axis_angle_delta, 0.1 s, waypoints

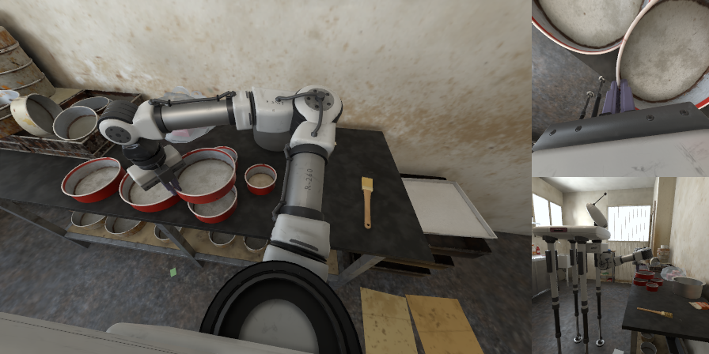R 524 309 898, 5 -4 -100, 82 -57 6, 4. Base. Head 8 50. Camera 246 11 1327, 64 9 -77, 14 -99 0

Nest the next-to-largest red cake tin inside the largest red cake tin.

position: -0.7 6.5 -0.1; rotation: 0.00 -0.01 1.00 9.9; gripper: 0.0
base: 0.0 0.0 0.0
head: -0.7 -0.2
